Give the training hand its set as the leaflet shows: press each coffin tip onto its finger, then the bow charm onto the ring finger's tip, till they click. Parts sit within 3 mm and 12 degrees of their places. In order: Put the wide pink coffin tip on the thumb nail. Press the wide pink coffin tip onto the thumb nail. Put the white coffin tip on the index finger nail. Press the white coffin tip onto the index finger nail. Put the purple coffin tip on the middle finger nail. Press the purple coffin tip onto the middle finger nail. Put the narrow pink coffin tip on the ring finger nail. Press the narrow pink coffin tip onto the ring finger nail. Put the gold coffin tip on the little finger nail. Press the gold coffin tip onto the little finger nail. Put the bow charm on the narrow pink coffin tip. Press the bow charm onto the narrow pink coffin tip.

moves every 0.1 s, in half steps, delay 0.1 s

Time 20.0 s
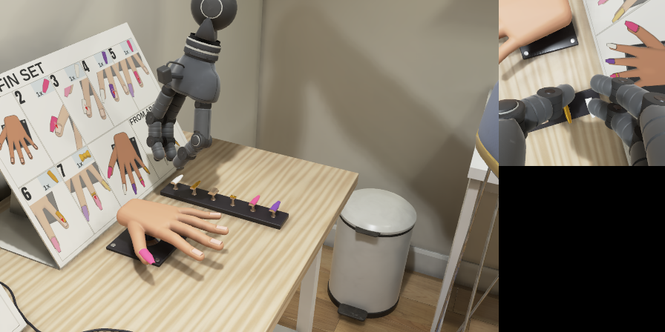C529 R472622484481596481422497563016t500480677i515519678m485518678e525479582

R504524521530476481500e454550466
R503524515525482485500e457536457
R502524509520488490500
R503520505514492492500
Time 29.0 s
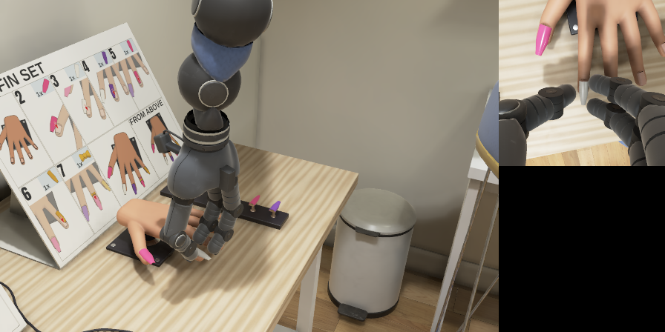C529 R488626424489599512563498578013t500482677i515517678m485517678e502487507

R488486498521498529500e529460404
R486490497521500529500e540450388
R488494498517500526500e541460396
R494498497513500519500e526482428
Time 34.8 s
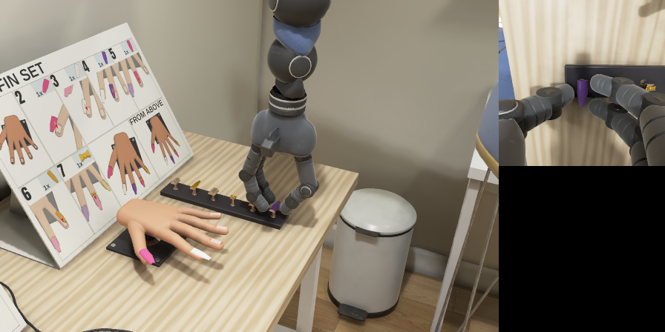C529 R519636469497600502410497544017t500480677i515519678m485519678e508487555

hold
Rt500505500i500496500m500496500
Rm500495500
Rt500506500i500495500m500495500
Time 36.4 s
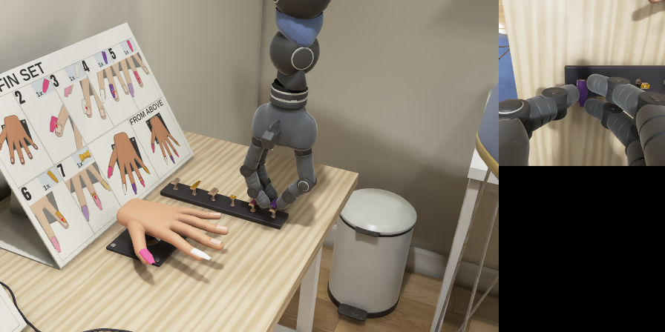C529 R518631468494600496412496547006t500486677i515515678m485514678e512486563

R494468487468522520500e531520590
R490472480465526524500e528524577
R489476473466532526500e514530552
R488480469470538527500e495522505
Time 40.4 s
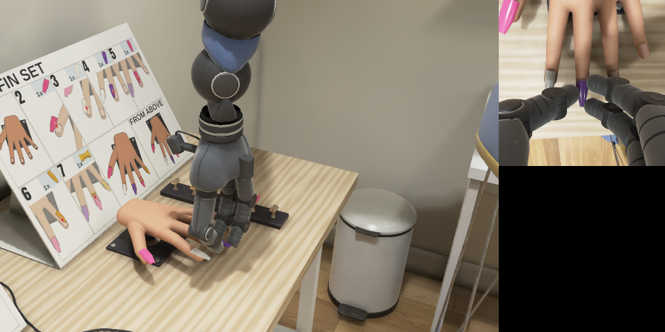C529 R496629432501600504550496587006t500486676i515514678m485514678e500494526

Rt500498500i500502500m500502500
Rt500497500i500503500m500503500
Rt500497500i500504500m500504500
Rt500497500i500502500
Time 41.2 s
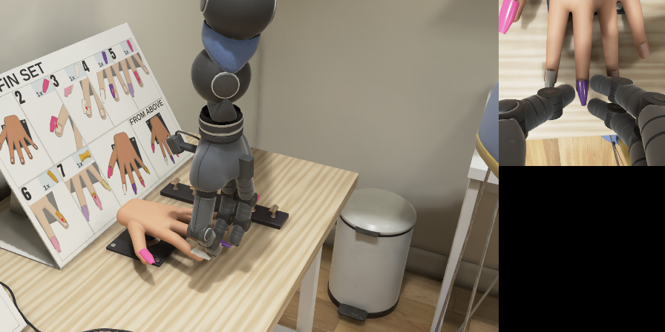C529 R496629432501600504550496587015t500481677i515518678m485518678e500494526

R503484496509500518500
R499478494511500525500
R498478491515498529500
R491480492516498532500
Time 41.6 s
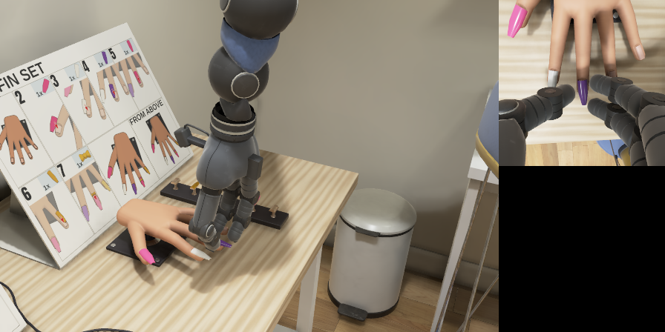C529 R495625431487599510550498587015t500481677i515518678m485518678e502487516

R487486491516500532500e522456407
R485490493514500531500e535444393
R489496496513500527500e536454401
R494500497510500520500
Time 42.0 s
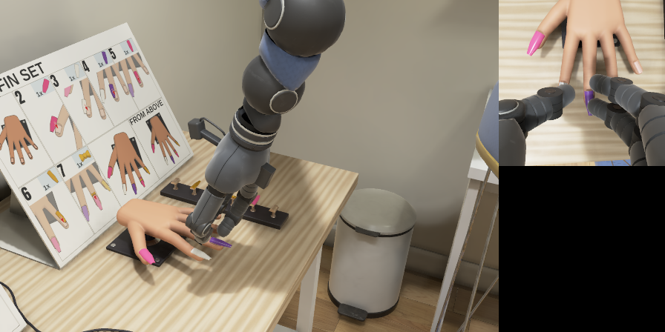C529 R491623431466592520550500587015t500481677i515518678m485518678e508477495

R498500498506500511500
hold
hold
hold
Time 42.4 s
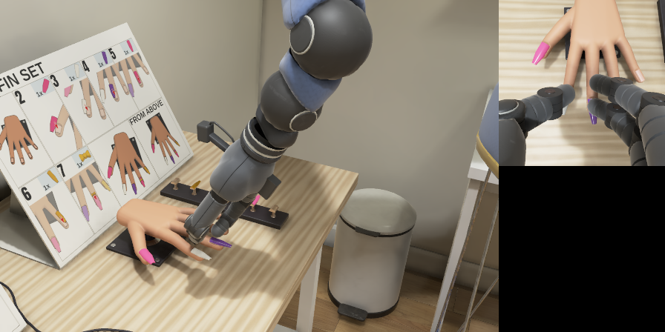C529 R490623430460589523550500587015t500481677i515518678m485518678e510476490

R502498498
R502502498
R502506498
R502510498
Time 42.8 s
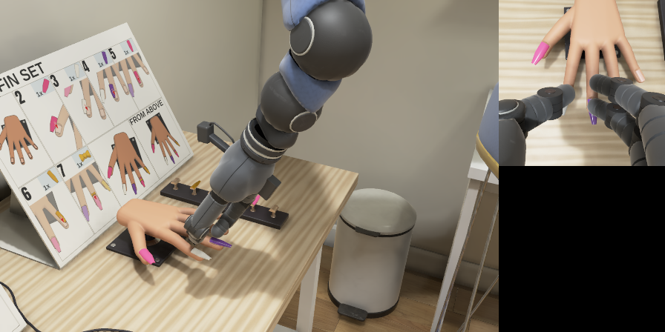C529 R490624430460588523550500587015t500481677i515518678m485518678e509477490

R502512498
R503514496
R503516496
hold
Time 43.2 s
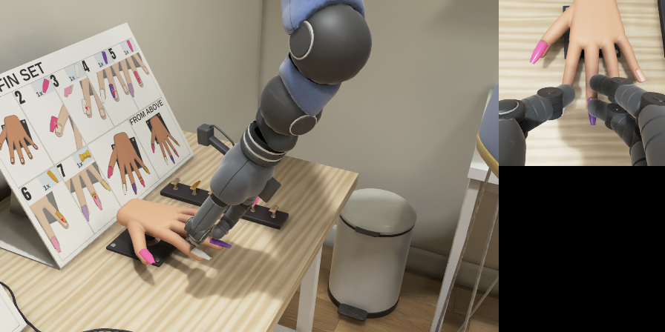C529 R490625431460588524550499587014t500481677i515518678m485517676e509478490

Rm500501502
hold
Rm500502503
hold
R504506499500498502500
R507492503500492502500m500503504
R513486517499480504500
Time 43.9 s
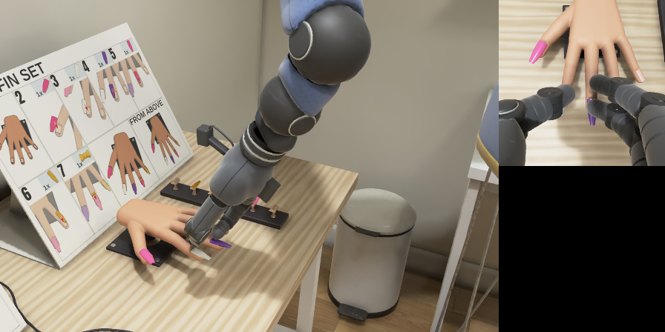C529 R491624431460588524548499588014t500481677i515518678m485516677e509477490

R519486536501464504500
R527488552501448504500m500499499e501474578
R529494559501438504500m500498498e498480604
R531498561502436502500e494496627
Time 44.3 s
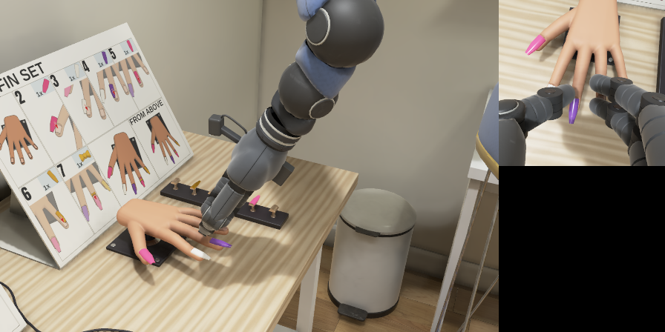C529 R494622439452587511520499598015t500481677i515518678m485519680e510471505

R527500558502440500500e500498635
R524500554500444500500e507498642
R522498545500448500500e507514650
R520498543500452500500e509532663
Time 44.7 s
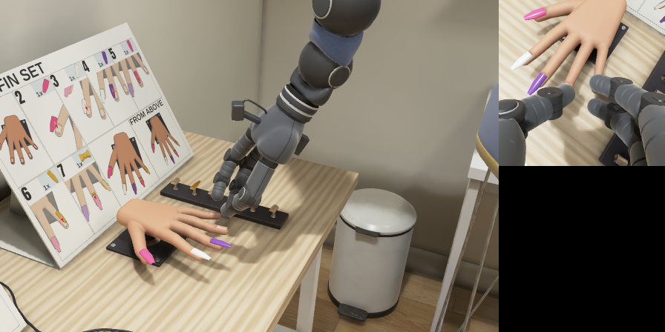C529 R500623451451586490477498597015t500481677i515518678m485518678e511471533

R518500542500454498500e516544668
R518500542503454494500
R520500543506454491500
R519500540509454487500e537554644
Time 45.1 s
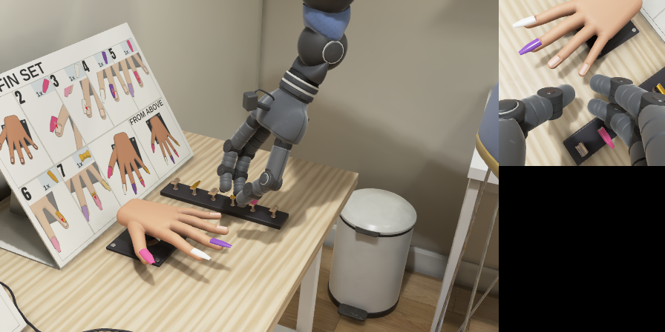C529 R504623460458588476445497584015t500481677i515518678m485518678e516479565

R517502538516454481500e528560618
R514506535525456476500e513548570
R513510529529464475500
R510510520533472476500
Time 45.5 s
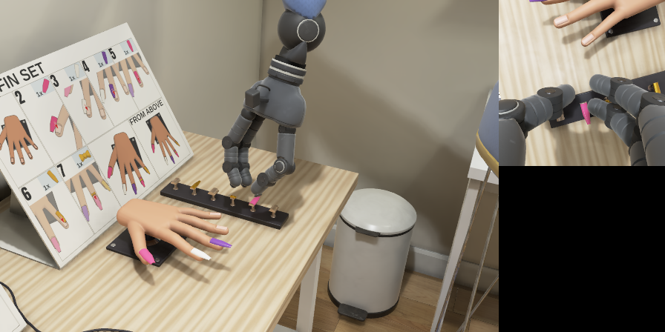C529 R507624468479595478421496561015t500481677i515518678m485518678e519486578

R508510514532478480500
R506514511528482483500
R506516509523488486500
R505516507518494491500
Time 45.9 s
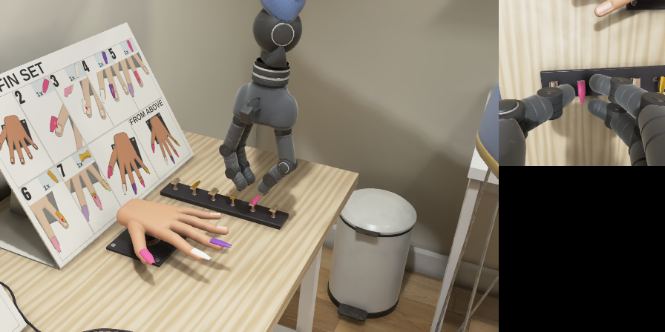C529 R509628472494600496412497547015t500481677i515518678m485518678e514482565

R502512500
hold
R502500498
R502498498500498500500
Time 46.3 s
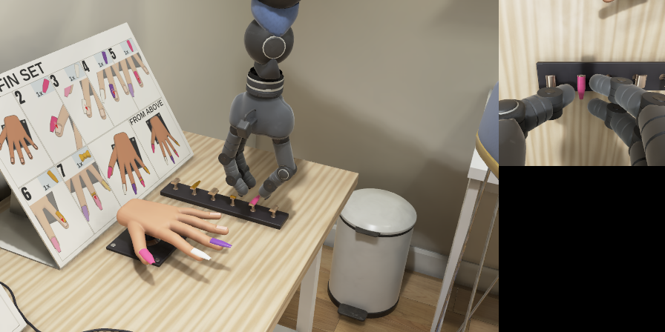C529 R509630473497600501411497546015t500481677i515518678m485518678e513482561

hold
hold
R504508499
R504520501
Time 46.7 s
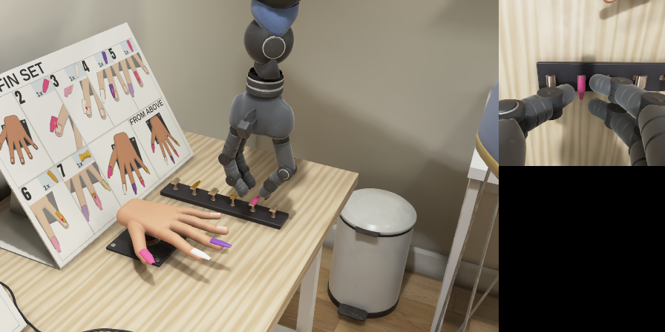C529 R509630473497600501411497545015t500481677i515518678m485518678e512483561

R504522501
R502516500
R502510498
R502506498
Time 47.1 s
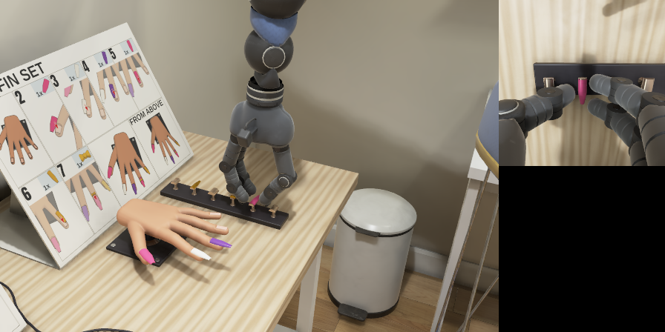C529 R510635473497600501411497545015t500481677i515518678m485518678e511486560

hold
hold
hold
Rt500505500i500494500m500494500
hold
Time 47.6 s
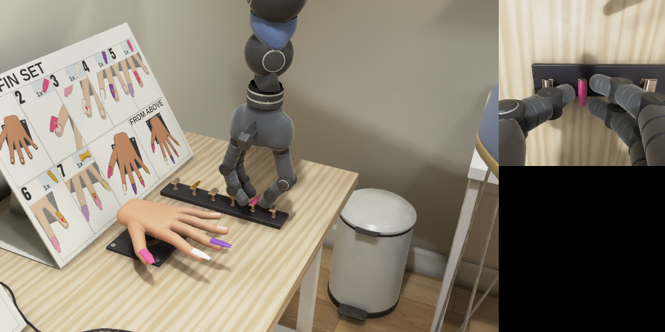C529 R510635473497600501411497545013t500481677i515517678m485517678e511487560

Rt500505500i500494500m500494500
Rt500505500i500499500m500494500
Rt500501499i500498499m500498499
Rt500502499i500497499m500498499
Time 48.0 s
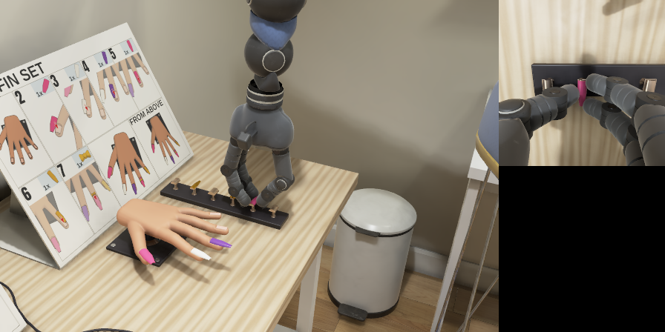C529 R510635473497600501411497545005t500486677i515514679m485512679e511486560

hold
hold
R503486496498502502500i500497499e508492514
R501472496491504504500e518488532
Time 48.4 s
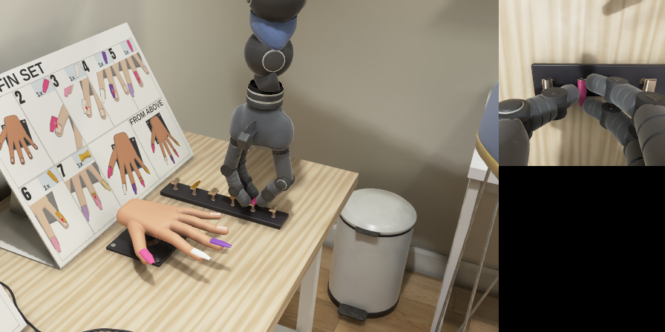C529 R510635473497600501411497545005t500486677i515513679m485512679e511486561

R501466494482508511500
R500466492475512515500
R500468490468518520500
R497470483465522524500
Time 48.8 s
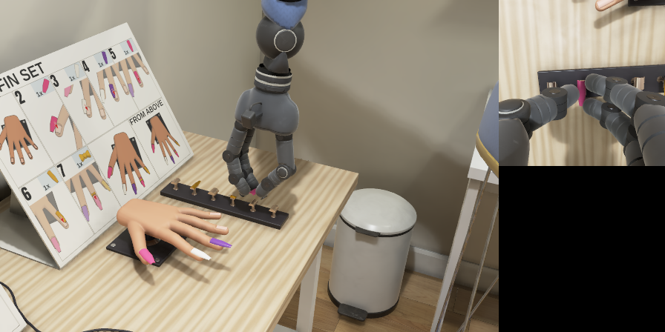C529 R509628471486598484416496554005t500486677i515513679m485512679e518486576

R496476477464528528500
R495480473468534526500
R494484466475540522500
R494488460484542517500e461508439
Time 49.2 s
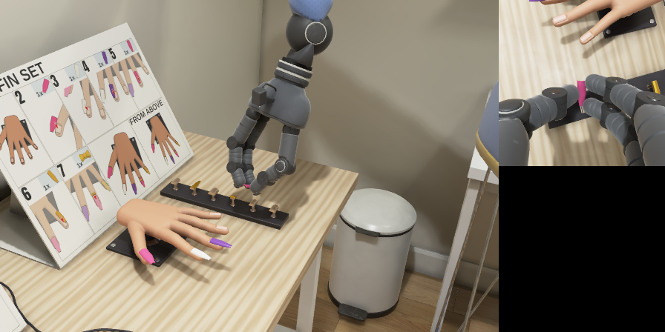C529 R507623466463588470432496573005t500486677i515513679m485512679e519492583

R492492458489544514500e449492396
R490496459494546509500e444490369
R490496459499546504500e445498355
R490498457502548500500e448504347
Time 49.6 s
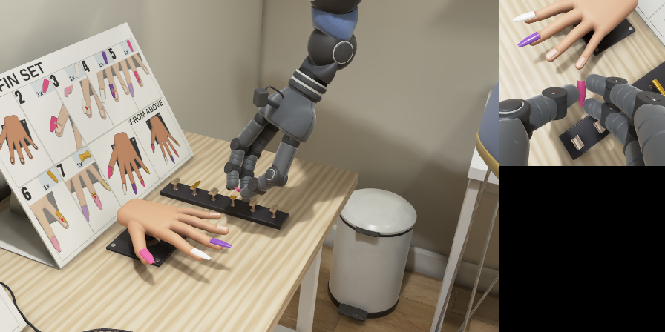C529 R504623458450584480459497591005t500485677i515513679m485512679e508490557

R488496455503550496500e467486345
R489496453503552493500e482474352
R486496455505552485500e501454380
R486494458503548472500e514450427
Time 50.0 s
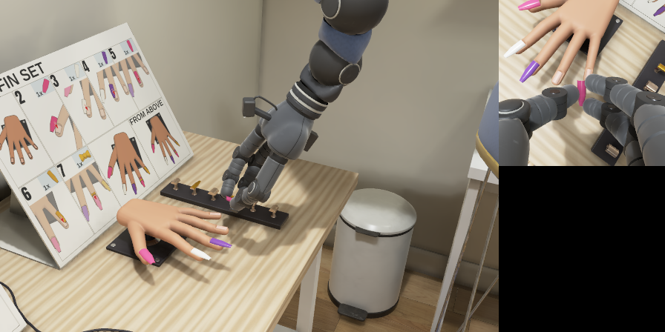C529 R501623450452588499494498600005t500485677i515513679m485512679e504484528

R485494464501542464500
R485496473496534456500
R488500479494528458500
R489502486491522462500
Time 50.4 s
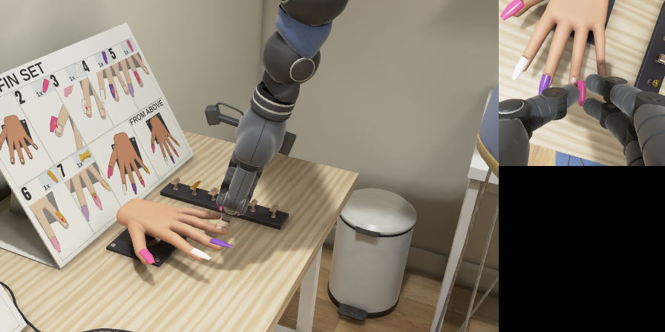C529 R499623444480598508520496598005t500485677i515513679m485512679e504485529

R494506487492514468500
R496510491494510476500
R499510494497506485500
R501508496497504493500
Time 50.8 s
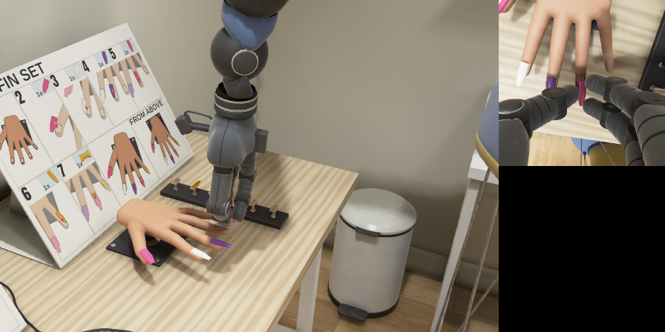C529 R498625442498600505528496596005t500485677i515513679m485512679e502491535

R500504498
hold
hold
hold
R503504496500502500500
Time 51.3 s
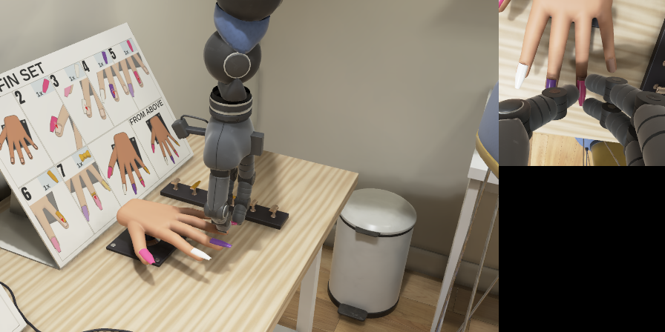C529 R498626442499600504529497596005t500485677i515513679m485512679e502492536

R503510496500506500500
R502512498
R502508498
R504504499
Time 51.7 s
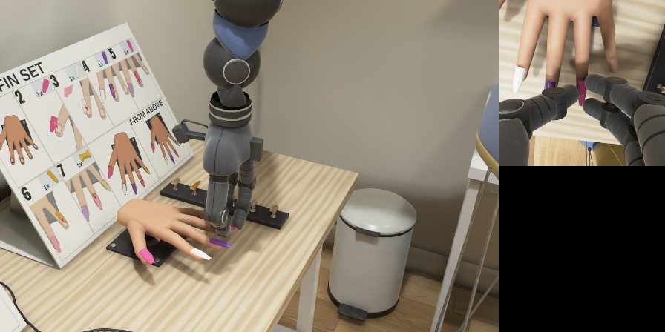C529 R498628442499600504531497595005t500486677i515513679m485512679e501494536

hold
R502500498
hold
hold
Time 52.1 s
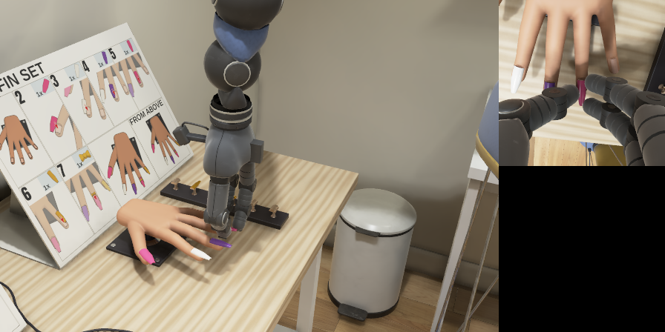C529 R498629442499600504531497595004t500486677i515513678m485512679e501495536

hold
Rt500501500i500499500m500499500
Rt500501500i500499500m500500501
Rt500498500i500502500m500502500
Rt500497500i500503500m500503500
R502498498t500496500i500504500m500504499
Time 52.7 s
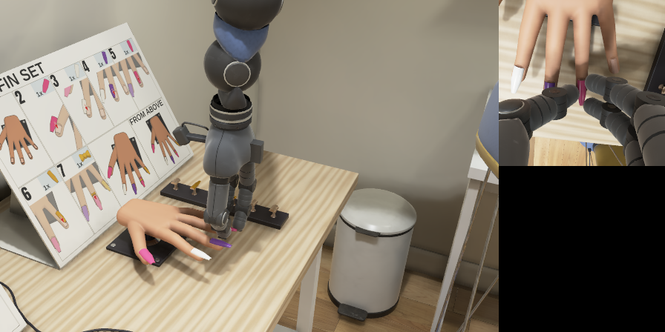C529 R498629442499600504531497595006t500485677i515513679m485513679e501495536

hold
Rt500499500i500502500m500503500
Rm500501500
R502494498501500504500e502492492
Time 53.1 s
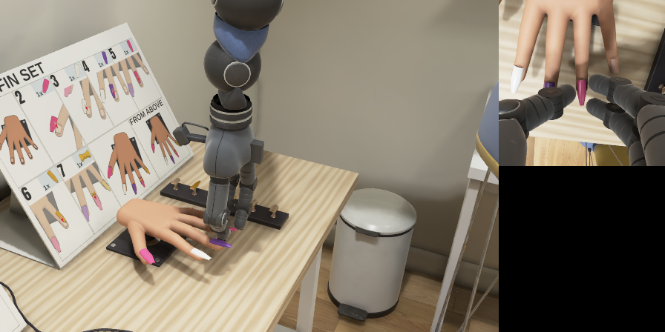C529 R498629442499600504531497595013t500481677i515517679m485517678e501495536

R503488496502500511500
R501482494505500517500
R501480494508500524500
R497480493508498530500
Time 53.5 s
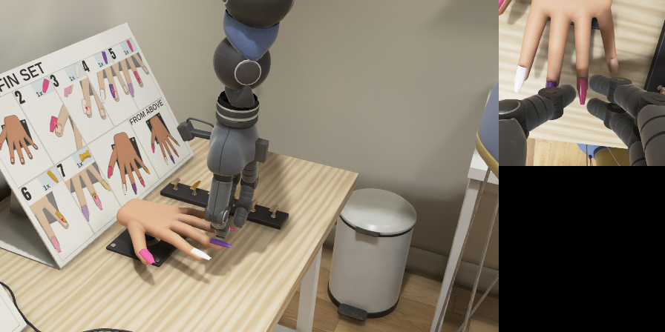C529 R497626441490599506532497595013t500482677i515517679m485517678e502489530

R491482492510498534500
R488486489510500534500
R488490489508500532500e514464417
R489496492507500528500e521458414
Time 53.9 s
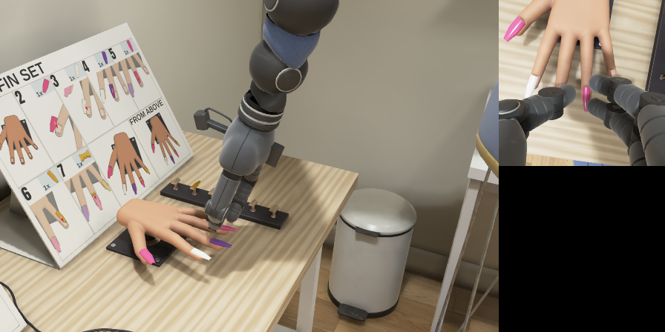C529 R494623440467594512532499595013t500482677i515517679m485517678e504482515

R495498495506500522500e520464427
R498500498504500513500e513480454
hold
hold
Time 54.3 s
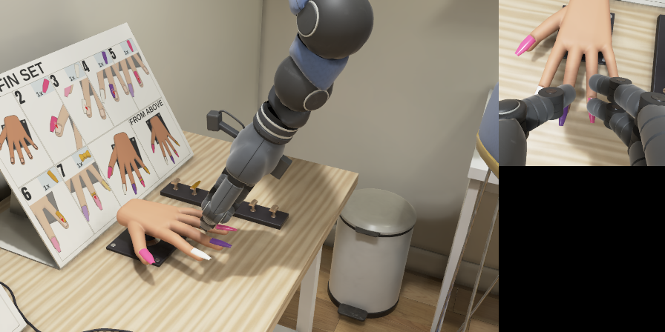C529 R493623439456588514531500595013t500482677i515517679m485517678e508476505

R502498498
hold
hold
R502502498
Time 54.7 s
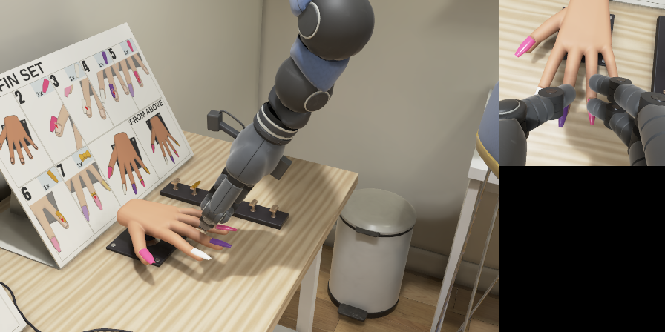C529 R493623439456588514531500595013t500482677i515517679m485517678e507476504

R502508498
R502512498
R502514498
R503516496
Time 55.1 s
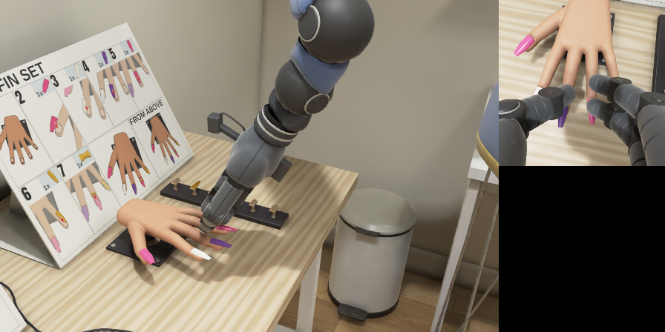C529 R493624439456588515531500595013t500482677i515517679m485516677e507477504

R503514496500500500500
hold
Rm500502502
Rm500502503
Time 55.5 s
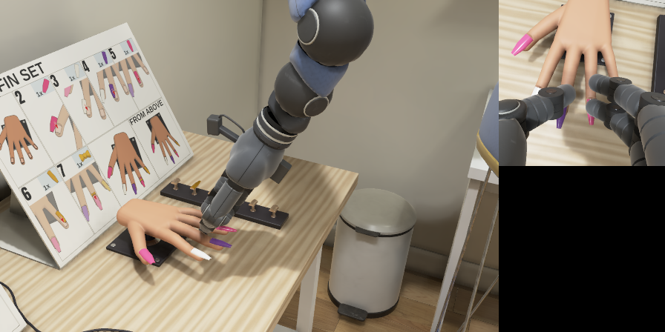C529 R493625440456588516531499595012t500482677i515517679m485516676e507478503

Rm500503503
R503510496
R502498502498494502500
R499486514500486502500m500503504
R495484536499470504500
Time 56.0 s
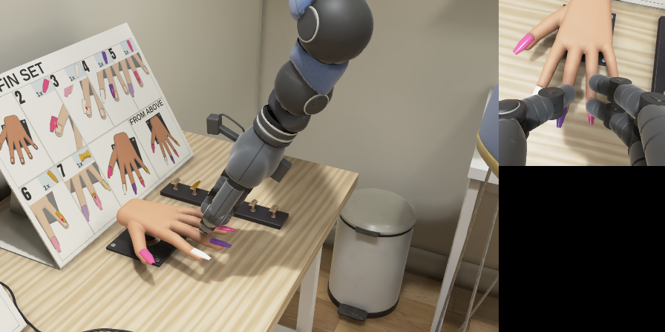C529 R492624441455588513527499596014t500482677i515517679m485518679e507477506

R494486554501456506500m500500501e504488605
R492494564501450506500m500498498e512482618
R491496557499450504500e514494635
R490498553500450502500
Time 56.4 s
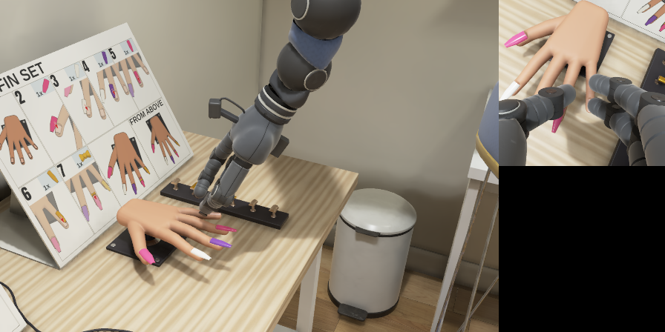C529 R490622452450587497493499600013t500482677i515517679m485517679e509473529

R490498551500454500500
R490500551502456500500
R488498551502456500500
R488498549500456498500e547548666
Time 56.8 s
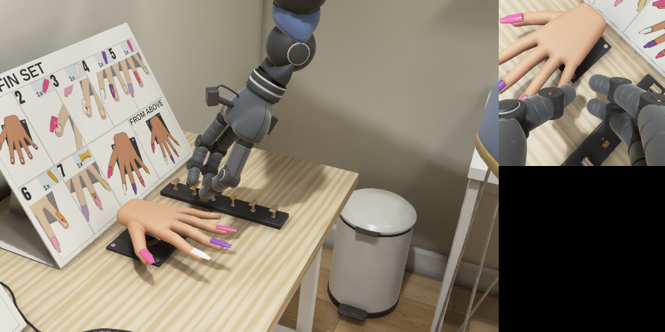C529 R487623463453587482461497592013t500482677i515517679m485517678e514480563

R490498551501454494500e556546653
R488500553505452493500e556546639
R486500552511452488500e545564615
R484504550520454480500e524556574
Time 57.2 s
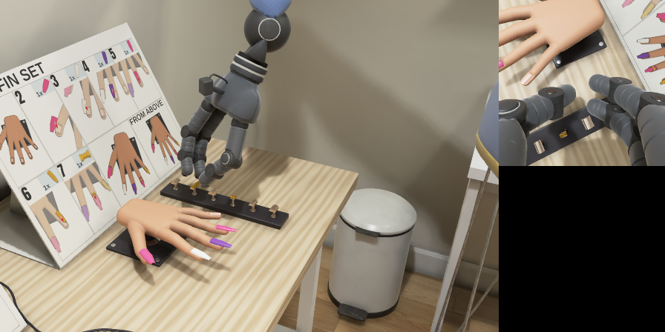C529 R485623474466590472432496573013t500482677i515517679m485517678e525490590

R486506542527460475500
R490510531534466474500
R492508521535474476500
R495510515532482480500
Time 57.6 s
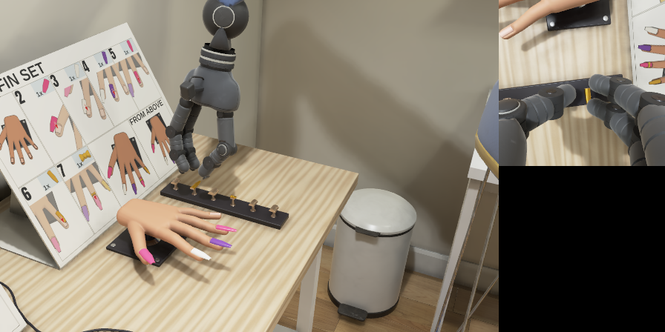C529 R483626482488598486415497553013t500482677i515517679m485517678e522488584

R495514513527488485500
R498518508522492490500
R499514504513494494500
R502508500
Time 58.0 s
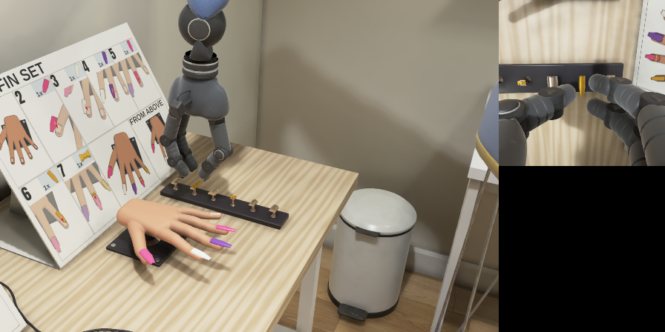C529 R482629485497600500411497546013t500482677i515517679m485517678e516486572

R502502498504500501500
hold
hold
R502498498500500500500
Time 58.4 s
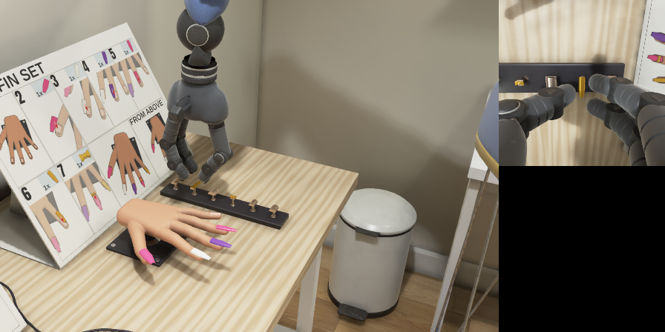C529 R482630484497600502411496545013t500482677i515517679m485517678e515486570

hold
R502508500
R502518500500498500500
R502522500
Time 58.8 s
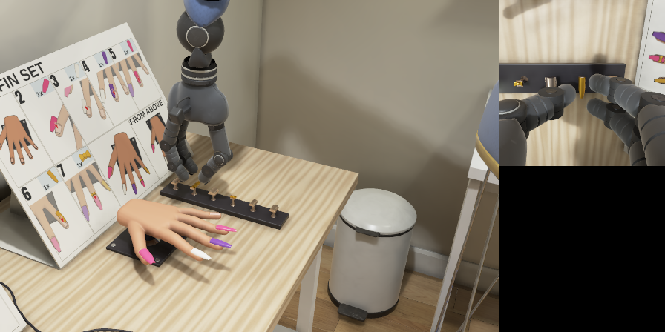C529 R482632485497600502411497545013t500482677i515517679m485517678e514487570

R502518500
R502510498
R503504496
hold
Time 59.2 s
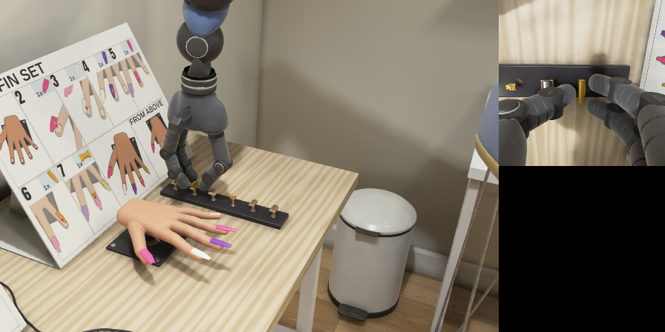C529 R482635485497600502411497545013t500482677i515517679m485517678e513489570

hold
R502498498
hold
Rt500504500i500495500m500496500
Rt500506500i500494500m500495500
Ri500494500m500495500
Rt500506500i500493500m500494500
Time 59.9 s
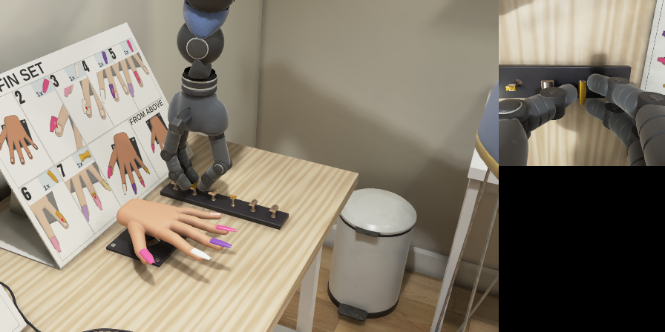C529 R482636485497600502411497545006t500486677i515513679m485514678e513489570

Rt500501500i500499499m500494500
Rt500503499i500496498m500498499
Rt500503498
hold
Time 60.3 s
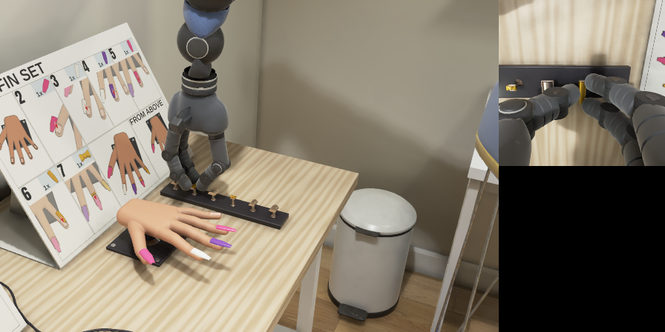C529 R482635485497600502411497545003t500487677i515512679m485511679e513489570

hold
hold
R502484498495500503500
R503472496491502506500e519492536
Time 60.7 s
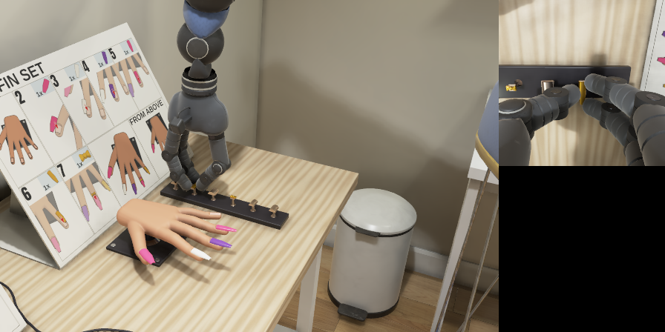C529 R482635485497600501411497545003t500487677i515512679m485512678e514489571

R507466495482506511500
R508466491473510515500
R511468486466516520500
R514470480461520525500
